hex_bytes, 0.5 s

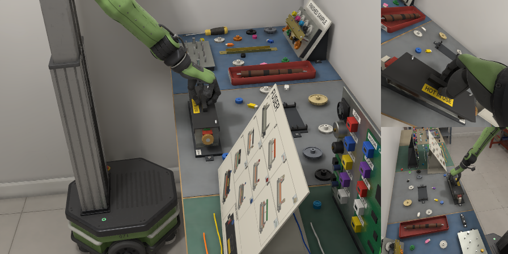R -4 748 1339, 0 100 -2, 100 0 5, 19, tips 15 30 124, 24 62 125, 6 65 125, -11 43 55. Base. Camera 843, -3 53 85, 100 6 0

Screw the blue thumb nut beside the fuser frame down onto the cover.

7F57FC721800800800C9B8087F17FE8008298008008008008017FC856800800800
